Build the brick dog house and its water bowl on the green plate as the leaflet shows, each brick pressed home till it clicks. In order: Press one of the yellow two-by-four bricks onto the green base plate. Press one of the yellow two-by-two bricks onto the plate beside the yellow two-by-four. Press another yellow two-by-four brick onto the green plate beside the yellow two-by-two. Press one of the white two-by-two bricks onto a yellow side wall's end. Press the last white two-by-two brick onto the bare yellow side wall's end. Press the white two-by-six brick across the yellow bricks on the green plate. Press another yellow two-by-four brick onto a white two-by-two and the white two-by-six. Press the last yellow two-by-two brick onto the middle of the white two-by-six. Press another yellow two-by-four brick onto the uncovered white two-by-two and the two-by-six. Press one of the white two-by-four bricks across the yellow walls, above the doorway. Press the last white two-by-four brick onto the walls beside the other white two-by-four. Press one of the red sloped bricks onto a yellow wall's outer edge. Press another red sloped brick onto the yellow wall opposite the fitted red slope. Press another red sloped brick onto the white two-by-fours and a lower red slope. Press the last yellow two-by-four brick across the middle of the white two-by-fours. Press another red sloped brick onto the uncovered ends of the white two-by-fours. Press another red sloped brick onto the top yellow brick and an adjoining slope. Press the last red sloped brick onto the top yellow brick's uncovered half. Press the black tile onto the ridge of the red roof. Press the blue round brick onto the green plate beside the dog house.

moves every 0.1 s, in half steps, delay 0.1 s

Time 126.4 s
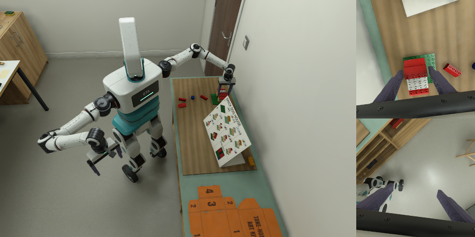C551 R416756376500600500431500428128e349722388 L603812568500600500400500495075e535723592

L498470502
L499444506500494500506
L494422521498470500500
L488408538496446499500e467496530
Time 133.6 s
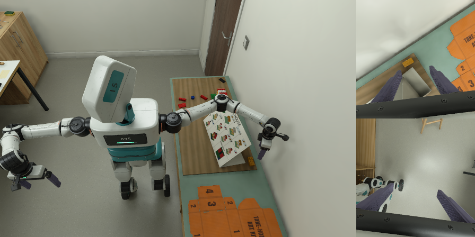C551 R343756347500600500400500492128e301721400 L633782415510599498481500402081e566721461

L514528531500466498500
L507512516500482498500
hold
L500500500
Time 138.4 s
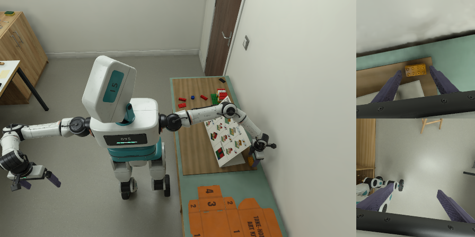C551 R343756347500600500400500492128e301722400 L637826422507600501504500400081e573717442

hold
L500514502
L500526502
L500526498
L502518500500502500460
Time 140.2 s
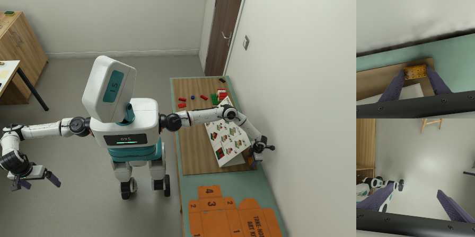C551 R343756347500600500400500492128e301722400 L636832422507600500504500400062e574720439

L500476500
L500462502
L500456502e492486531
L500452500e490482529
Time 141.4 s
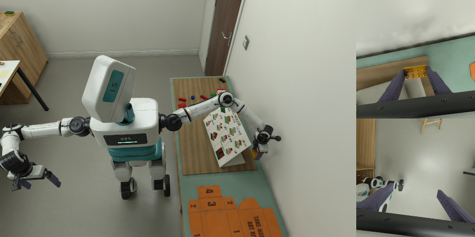C551 R343756347500600500400500492128e301721400 L636804422510599500504500400062e568706452

L500446498e489486514
L500442500
L500444500
L500466502
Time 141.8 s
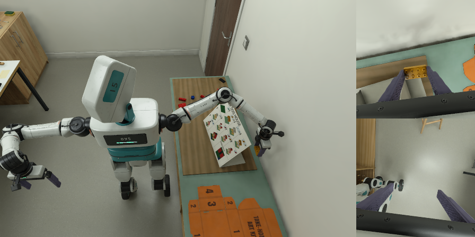C551 R343756347500600500400500492128e301721400 L636790422511599501504500400062e565700455

hold
hold
hold
hold
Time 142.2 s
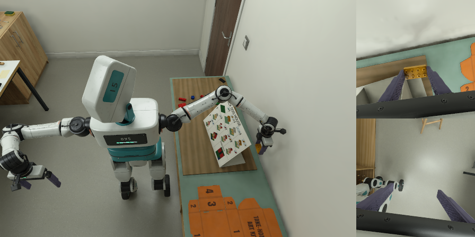C551 R343756347500600500400500492128e301721400 L636787422511599501504500400062e565700456

B500500501
L500500500500500498500 B500500505
B500500506
B499500503
B496500500
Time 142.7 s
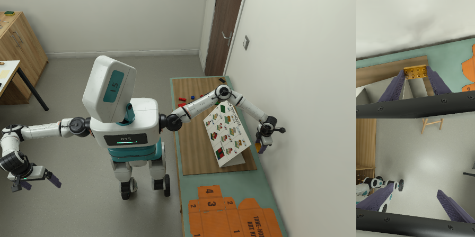C551 R344756346500600500400500491128e302721399 L636787424512599501505500400062e564700457

B491500500
B485500500
B479500500
B474500500
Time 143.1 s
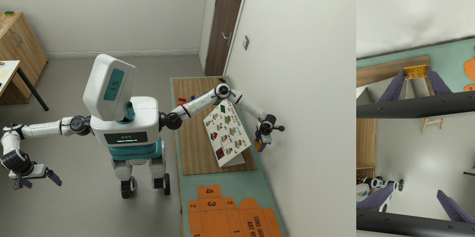C551 R343756351500600500400500491128e301721405 L636787429512599501505501400062e563700463

B469500500
L500500500 B464500500
B459500500
B455500501
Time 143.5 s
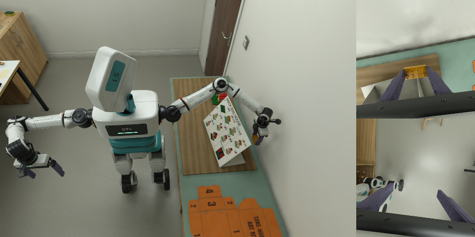C551 R342756363500600500400500491128e300721416 L635787441512599501505501400062e562700474

B451500501
B446500500
B442500500
B439500500
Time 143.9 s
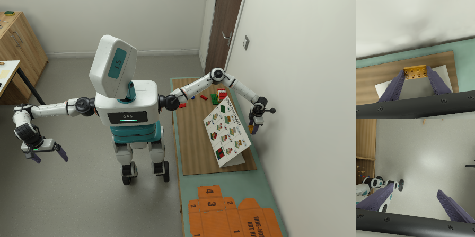C551 R340756384500600500400500491128e298721437 L633787463512599501505501400062e561700496

B437500500
B435500500
B432500500
B430500500
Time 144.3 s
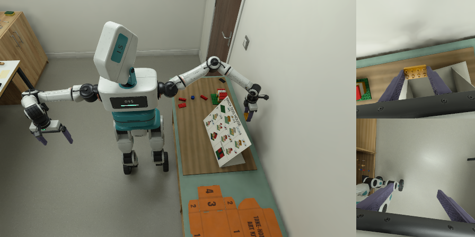C551 R337756416500600500400500491128e295721473 L630787495512599501505500400062e557700532

B429500500
B428500500
B427500501
B427500501
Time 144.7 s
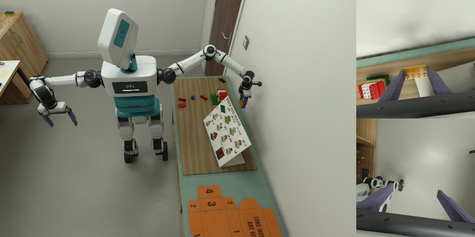C551 R335756448500600500400500491128e292721505 L627787527512599501505500400062e554700564

B428500500
B429500500
B430500500
B432500500
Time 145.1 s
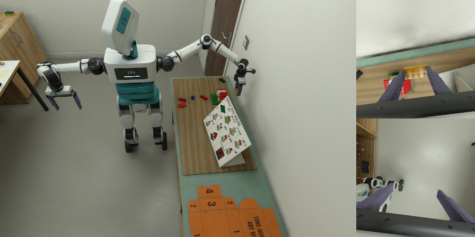C551 R332756480500600500400500491128e289721536 L624787559512599501505500400062e551700596

B434500500
B436500500
B439500500
B443500500
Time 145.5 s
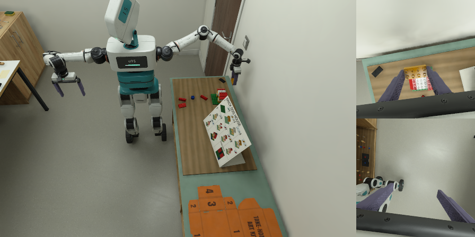C551 R329756505500600500400500491128e287721558 L622787585512599501505500400062e549700617

B447500500
B451500500
B455500501
B459500501
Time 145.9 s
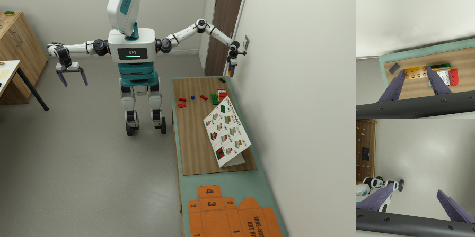C551 R327756529500600500400500491128e285721582 L619787609512599501505500400062e547700641

B463500500
B469500500
B474500500
B480500500
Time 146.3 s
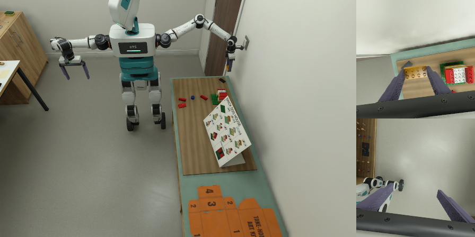C551 R326756547500600500400500491128e283721601 L618787627512599501505500400062e545700661

B485500500
B491500500
B496500500
hold
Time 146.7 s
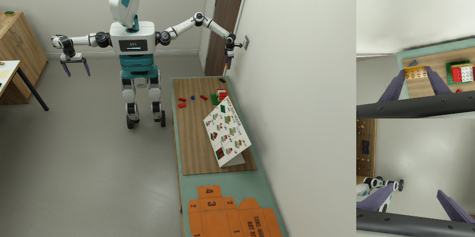C551 R325756553500600500400500491128e283721605 L617787632512599501505500400062e545700665

hold
hold
hold
L494500470500520500500
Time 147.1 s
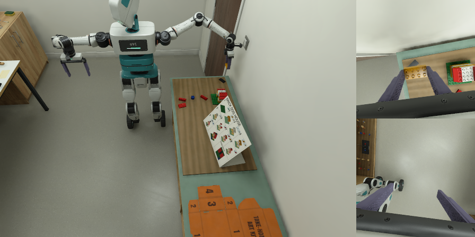C551 R325756553500600500400500491128e283721605 L617787632512599501505500400062e545700665

L486500438500544500500
L479500412500564502500
L475498395500576502500
L472498388502580502500
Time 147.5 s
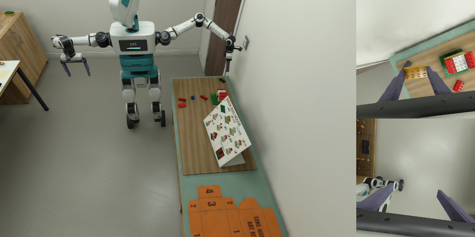C551 R325756553500600500400500491128e283721605 L614787621511599498476500403062e547701663

L472500388502582502500
L472500388502582502500e526542454
L471500390502582502500
L475510393502582502500
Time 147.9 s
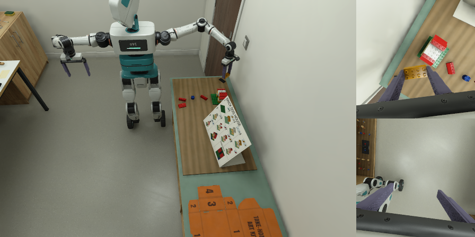C551 R325756553500600500400500491128e283721605 L608787596506600494423501436062e552708653

L477528405502578502500
L483566441500560500500
L494596478500540500500
L501586496498520500500
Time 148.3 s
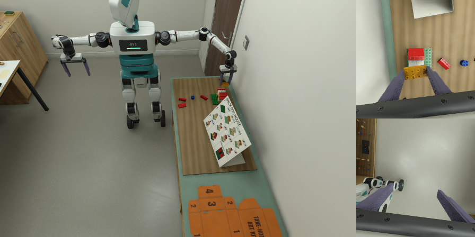C551 R325756553500600500400500491128e283721605 L603794576501600493401500487062e556718640

L502560500
L500532502500500498500
L498514500
L500506502
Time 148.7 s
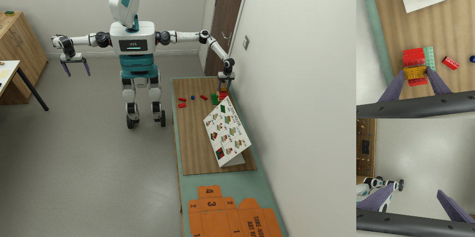C551 R325756553500600500400500491128e283721606 L603808576501600493400501496062e557721637

hold
hold
hold
L501502496
L499506494
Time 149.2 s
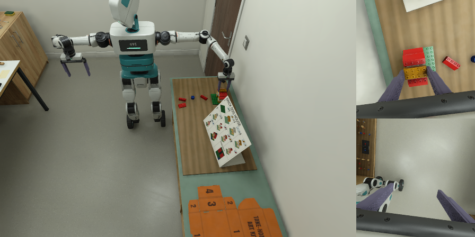C551 R325756553500600500400500491128e283721605 L603809576501600493400501495062e557721637

L499506494
L500504498
L500504498
L502506498
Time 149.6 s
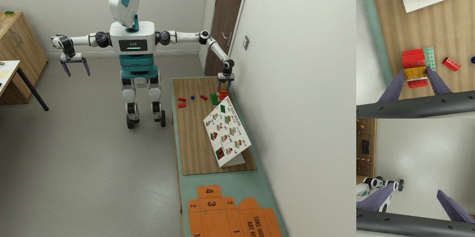C551 R325756553500600500400500491128e283721605 L603810575501600493400500495062e557722636

L502516498
L500526500
L500536502502500500500
L500544502
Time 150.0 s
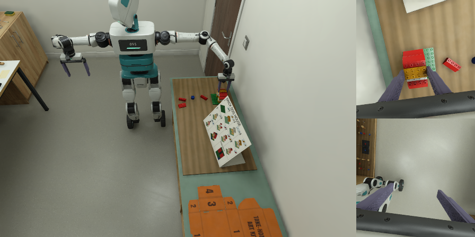C551 R325756553500600500400500491128e283721606 L603811575501600492400501495062e557723635

L500540502
hold
hold
L500522502
L500504502502500500513
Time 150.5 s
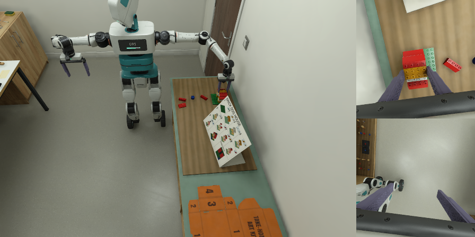C551 R324756553500600500400500491128e283721606 L603811575501600492400501495062e557723635

L500502502
L500500502
hold
L500494500
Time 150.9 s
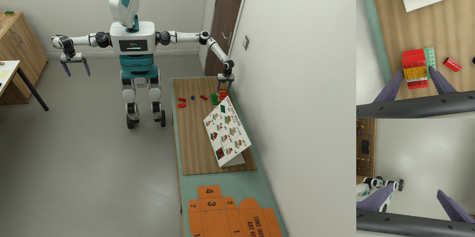C551 R325756553500600500400500491128e283722605 L603811575501600493400501495075e557722636

L500470500
L494444501502502500506
L463432503502516500500
L432440504502532500500
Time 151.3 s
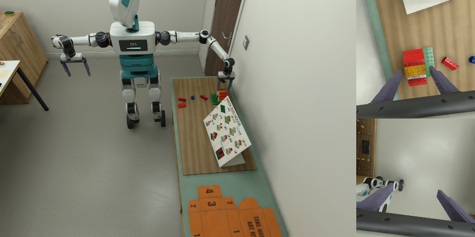C551 R325756553500600500400500491128e283721605 L602805575501600493400501496081e557720637

L411480508504542501500
L400530508506546501500e492482529
L409568506506548501500
L423584505504548501500
